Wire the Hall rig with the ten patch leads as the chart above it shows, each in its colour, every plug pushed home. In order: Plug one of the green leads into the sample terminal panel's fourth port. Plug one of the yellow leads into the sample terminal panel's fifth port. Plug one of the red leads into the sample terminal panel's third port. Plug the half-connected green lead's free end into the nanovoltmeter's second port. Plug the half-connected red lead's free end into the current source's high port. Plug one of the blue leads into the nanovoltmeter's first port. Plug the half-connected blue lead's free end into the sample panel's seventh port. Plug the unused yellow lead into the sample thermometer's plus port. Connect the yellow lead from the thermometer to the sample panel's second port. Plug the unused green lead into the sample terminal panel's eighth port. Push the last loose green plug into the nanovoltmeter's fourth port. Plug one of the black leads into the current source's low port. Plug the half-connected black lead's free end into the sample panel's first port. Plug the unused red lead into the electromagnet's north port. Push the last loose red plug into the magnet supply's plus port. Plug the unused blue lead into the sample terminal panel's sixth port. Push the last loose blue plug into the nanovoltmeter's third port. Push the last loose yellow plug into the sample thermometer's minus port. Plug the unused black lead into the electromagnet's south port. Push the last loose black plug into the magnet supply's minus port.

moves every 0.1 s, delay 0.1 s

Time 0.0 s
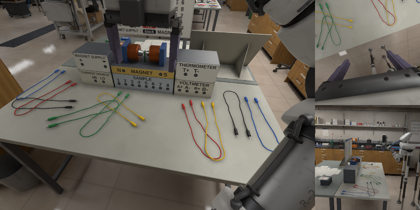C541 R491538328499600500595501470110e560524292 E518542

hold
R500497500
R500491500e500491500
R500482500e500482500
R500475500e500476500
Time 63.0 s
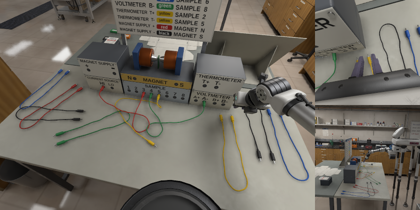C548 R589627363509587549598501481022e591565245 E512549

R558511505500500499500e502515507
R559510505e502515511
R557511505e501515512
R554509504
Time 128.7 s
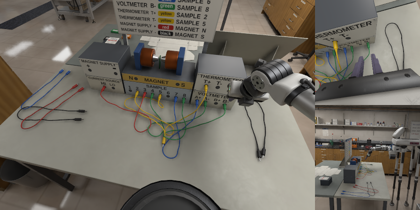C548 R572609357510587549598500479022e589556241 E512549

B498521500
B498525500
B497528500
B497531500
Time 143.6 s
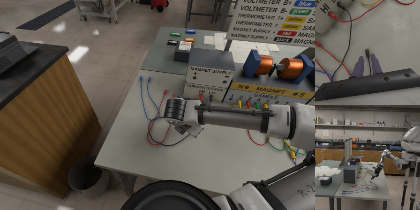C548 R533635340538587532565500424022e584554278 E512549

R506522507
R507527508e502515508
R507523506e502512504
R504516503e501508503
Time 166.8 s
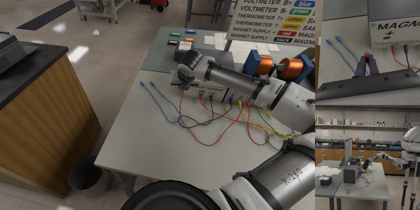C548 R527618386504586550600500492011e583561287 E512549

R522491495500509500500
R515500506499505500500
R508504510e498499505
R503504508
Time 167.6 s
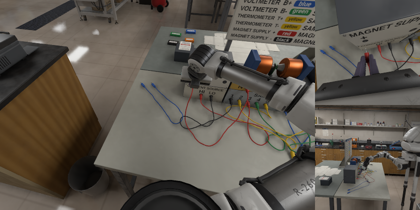C548 R537615384510587549598500479011e584559282 E512549

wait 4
R503499504
R505499508
R505499510
R503500510
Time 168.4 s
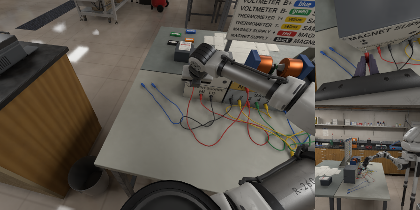C548 R538614386510587549598500479011e584559283 E512549

R502500509
R502500509
R502500509
R502500510
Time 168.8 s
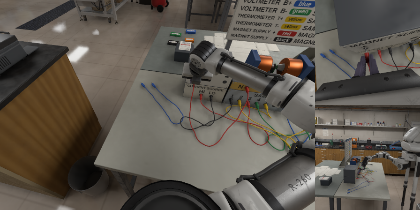C548 R539614389510587549598500479012e583560286 E512549

R503500512
R503500514
R503500512
hold
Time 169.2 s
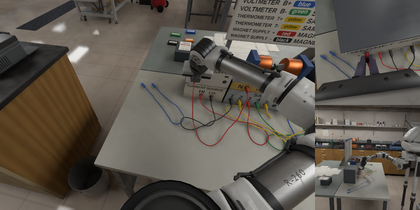C548 R540614393510588547598500479012e582561289 E512549

R501499503e500496498
R500499499
R500499498
R500499498501500499511
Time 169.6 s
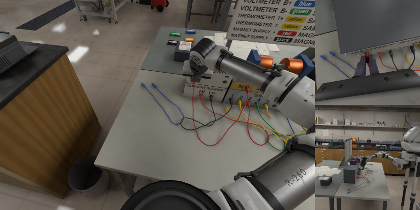C548 R540614392510587548598500479011e582560288 E512549

hold
R499499499500500500500
hold
hold
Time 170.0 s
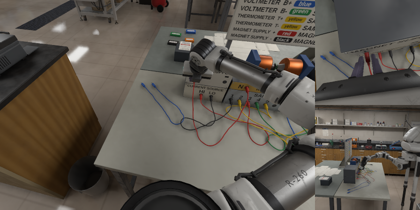C548 R540614392511587549598500479022e582560288 E512549

hold
R496489491
R489481482500498500500
R474489475500493500500
R459508474500488500500e502501496
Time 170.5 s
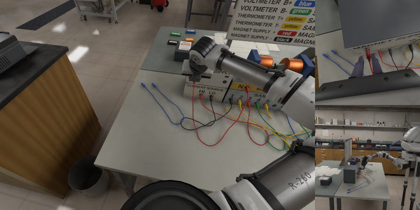C548 R538610389510587549598500480022e583558285 E512549

R450523479500484500500e499508506
R449526487500483500500e496510514
R452527503500483500500e491516526
R457526520499484500500e486518535
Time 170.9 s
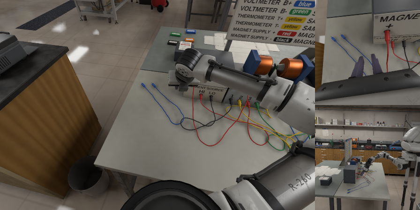C548 R520616380501586550600500499022e583560287 E512549

R463524534499482500500e483518537
R469522541500481500500e480517536
R474520546500481500500
R477518550500482500500
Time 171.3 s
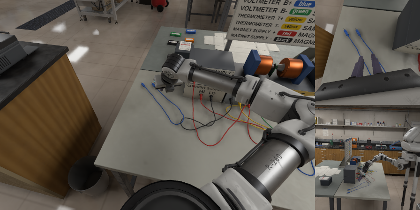C548 R504626391489587548597499524022e576567301 E512549

R480516549500484500500
R484514544501487501500e476517530
R488510534501491501500e479513522
R493507525501494500500e485508515
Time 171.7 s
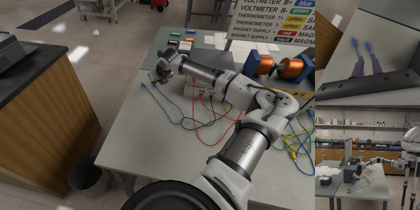C548 R496633410478587544589500545022e565574314 E512549

R497503514
hold
hold
R500499500
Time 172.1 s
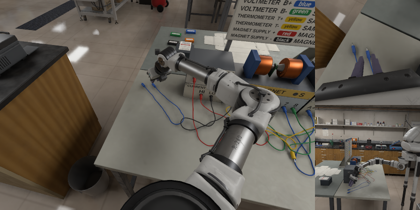C548 R494635417475587543587500550022e561577319 E512549

R500499500500499500500
hold
R500500500
hold
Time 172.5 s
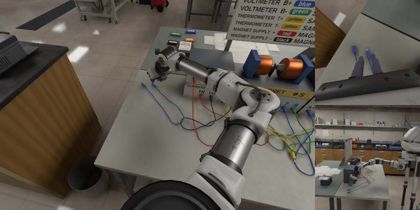C548 R494635417475587543586500550022e561577319 E512549

hold
R499511503500499500500
R498522505500498500500
R496527506
R497522506
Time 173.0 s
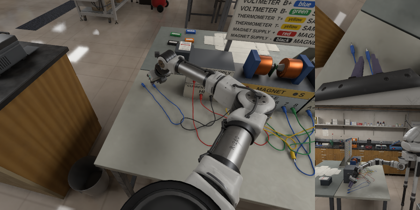C548 R493640418474587543586500552022e560580319 E512549

R498515503e495506504
R500510501e499503500
R499505500e499501501
Re500501500
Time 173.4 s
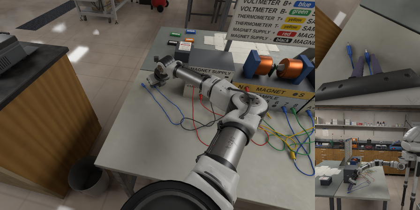C548 R492647419474587543586500552022e558584321 E512549

R500500500
R500499500500500500478
R500500500
R500501500
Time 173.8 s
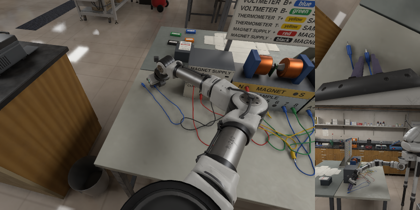C548 R492646420474587543586500552022e558583321 E512549

hold
hold
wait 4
R502486496500501500500
R506471491500503500500
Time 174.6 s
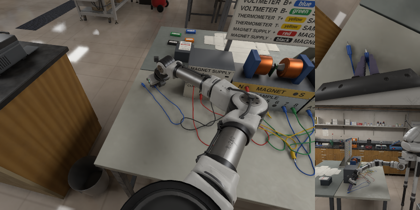C548 R492646419474587543586500552012e558584321 E512549

R511460480500506500500e520473485
R515460468500507500500e526471475
R518463460500506500500e530473468
R520466456500506501500e529476465
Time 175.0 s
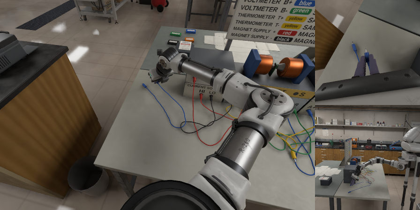C548 R497630410478586545589499545012e565574315 E512549

R521468455499506501500
R521470454499507500500
R525471456499507500500
R529472457500507500500e523481454
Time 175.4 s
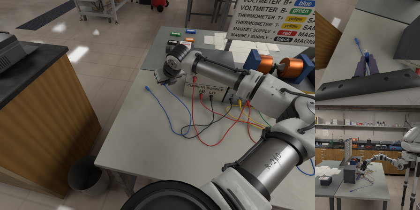C548 R505618392482586547593500537012e576566300 E512549

R536475460500506500500e521484451
R541478463500506500500e519488448
R546483467499507501500e516494448
R550486471499508501500e514497447
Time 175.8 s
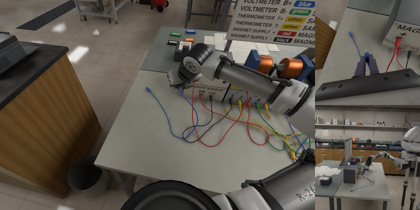C548 R520609376486586549596499528012e585560281 E512549

R553489475500508500500e511501449
R555492479500507500500e508504453
R557496482500507500500e505506457
R558498485500507500500e503506461
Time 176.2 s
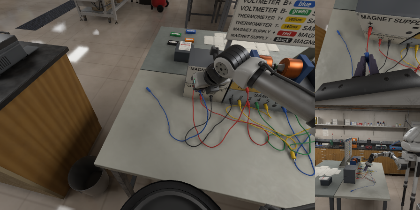C548 R541605366491586550598500518012e590560260 E512549

R558499486500507500500e501508467
R559499487500507500500e500507470
R559501488500507500500e500510473
R559503488500507499500e499508478
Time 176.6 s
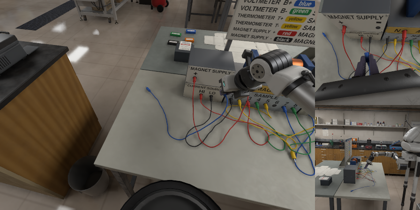C548 R565604361495586551600501508012e590563246 E512549

R558506489499507499500e499507483
R559508489499507500500e499508485
R558511491500507500500e500512490
R557515492500508500500e500513491
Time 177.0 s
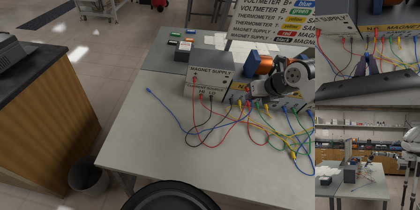C548 R589607356500586551600501499012e590566238 E512549

R555521494500507499500e501514498
R553526496500506499500e501514501
R549532498500506499500
R546537501500507500500
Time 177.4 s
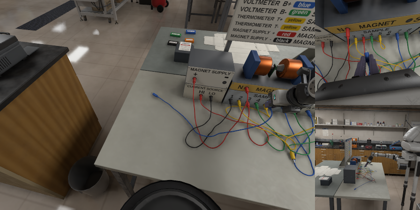C548 R610616354505586550600500490012e590572236 E512549

R543540503500507500500
R540541505501506499500e501521513
R533537510501505499500e501515517
R526530516500504499500e501513524
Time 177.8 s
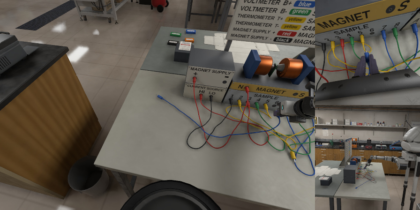C548 R628632355509586550598500481012e591582241 E512549

R515520519e500511523
R507512516e500506518
R502505510
hold
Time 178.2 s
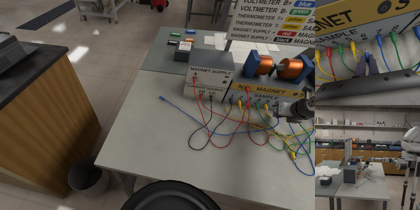C548 R633640362511586549598500479012e591585249 E512549

hold
hold
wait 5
R504499505
R506497510
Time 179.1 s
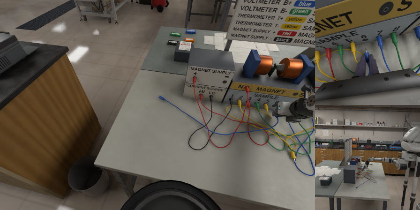C548 R633640362511586550598500479012e591586250 E512549

R506498513
R503499511
R502500509
R502500509
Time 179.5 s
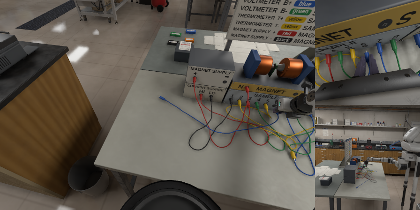C548 R635639367511586550598500479012e591586256 E512549

R502500509
R502500510
R503500512
R503500514
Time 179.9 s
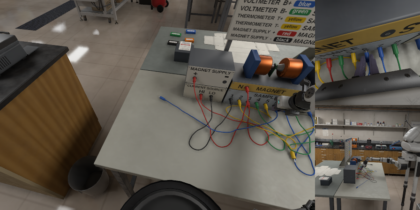C548 R636639370510587549598500479012e591586260 E512549

R503500513
hold
R501500504
R500500500
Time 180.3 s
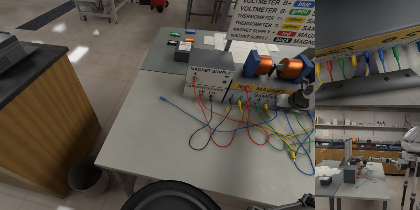C548 R637639372510587548598501479012e591586263 E512549

R500499499e501498493
R500499499501500499510
hold
hold
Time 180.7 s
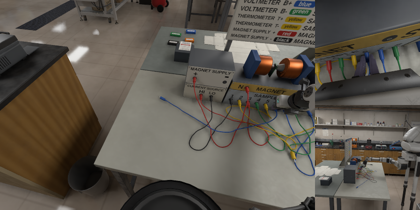C548 R636639371511586549598500478012e591585261 E512549

hold
hold
hold
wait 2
R497488493
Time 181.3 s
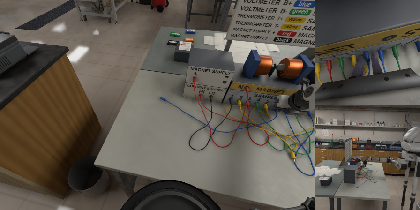C548 R636639371511586549598499479022e591585261 E512549

R492474486500499500500
R481463480500496500500
R470461479500492501500e502480470
R462462479500489501500e501481468
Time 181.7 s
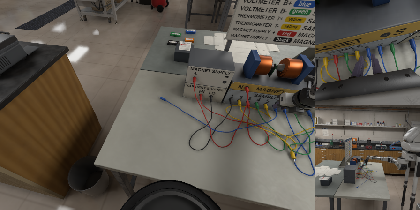C548 R633630366510586550598499481022e592582254 E512549

R458463481500488500500
R454466484500488500500
R451470487500489501500e498487481
R447475492499489501500e498486487
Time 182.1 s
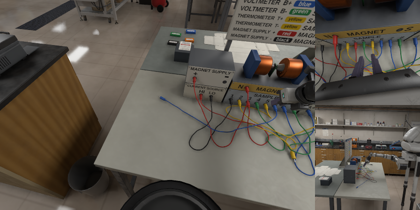C548 R617615359503586551600499496022e591575242 E512549

R444480497499489501500e498486491
R441486501500487501500e499491498
R441489504500486501500
R440492507500486500500
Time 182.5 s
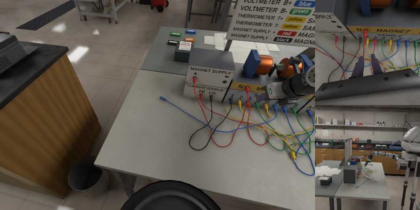C548 R595607357495586550599499511022e591570238 E512549

R440495509500487500500e501497515
R441498511500487501500e501495520
R441499512500488501500e501496524
R442501514500488501500e501497528
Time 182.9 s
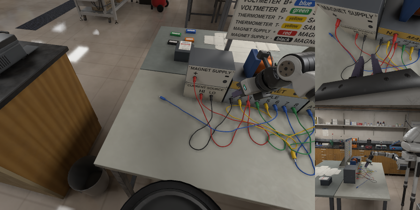C548 R571604360486586548596499529022e591568243 E512549

R442505515500488500500e501500530
R444509517500487500500e500502534
R446513519500487500500e498504539
R448517521500487500500e496506542
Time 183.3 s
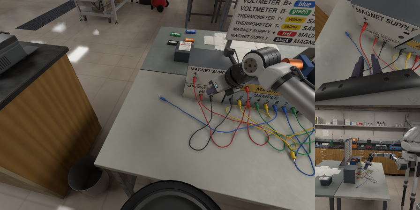C548 R548606366478586545589499545022e591568255 E512549

R450520524500488500500e494508544
R453524525500488500500e491512546
R456527527500487501500e488515547
R460531528500487500500e487517544
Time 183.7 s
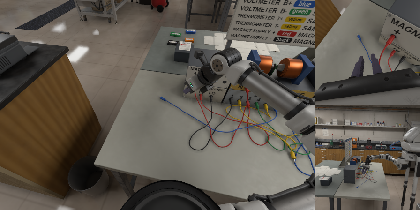C548 R527614375470587540580500560022e589571273 E512549

R464534529500488500500e484517544
R469533527500490500500
R475531525500491500500
R482524519501493500500
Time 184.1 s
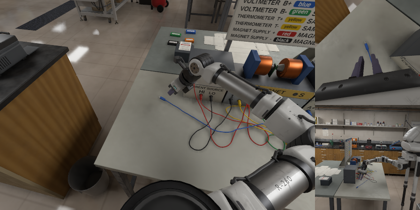C548 R512627386464587534569500572022e583578290 E512549

R488517513501495500500
R494509507
hold
R500500500500500500500
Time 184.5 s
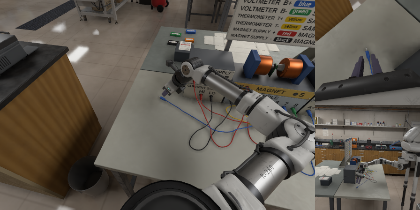C548 R507635392461587532563500577022e578583298 E512549

hold
hold
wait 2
R497511501500499500500
R495522502500498500500
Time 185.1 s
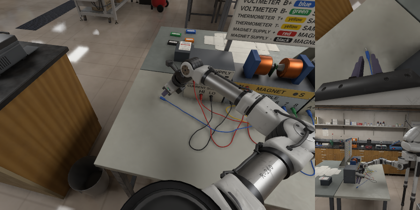C548 R507635392461587532563500577022e578583298 E512549

R494527503e495511506
R495522504
R497515502
R498511500
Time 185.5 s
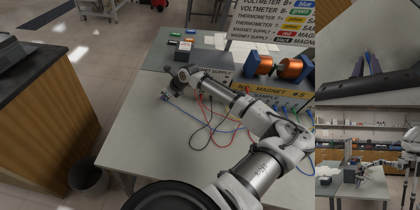C548 R505644393461587531562500578022e577587300 E512549

R500505500
hold
hold
R500500500500500500478
hold
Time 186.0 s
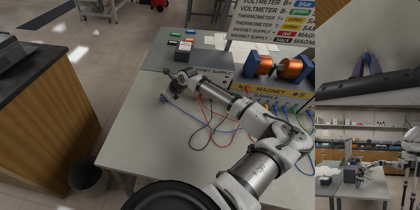C548 R504646394461587531562500578022e576589300 E512549

R500501500
hold
hold
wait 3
R502486497500502500500
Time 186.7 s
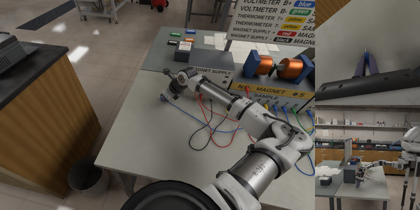C548 R504647394461587531562500578012e576589300 E512549

R504472492500504500500
R502464479500507500500e513476483
R499467466500508500500e515474477
R495471455500509500500e517478470
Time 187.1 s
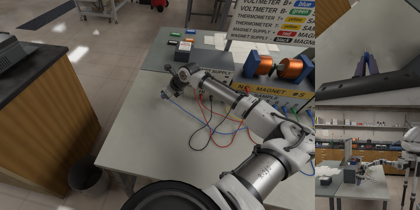C548 R505638390462586533566500575012e579584296 E512549

R493476451500508500500e516482469
R492479449499508500500e513483470
R492479450499508501500e512481469
R492481454499507501500
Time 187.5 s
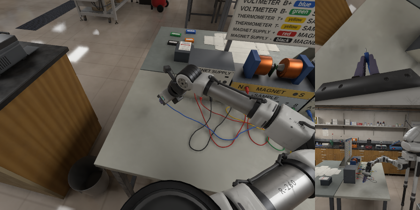C548 R503628371467587538575499567012e585576284 E512549

R493484459500506500500
R495487469500505500500
R496491478500504500500
R498495489
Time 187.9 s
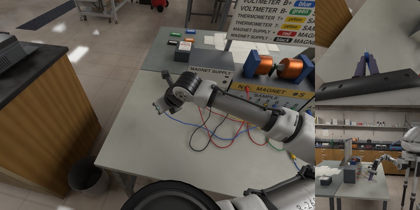C548 R500620354471586541580499559012e588570274 E512549

hold
hold
hold
hold
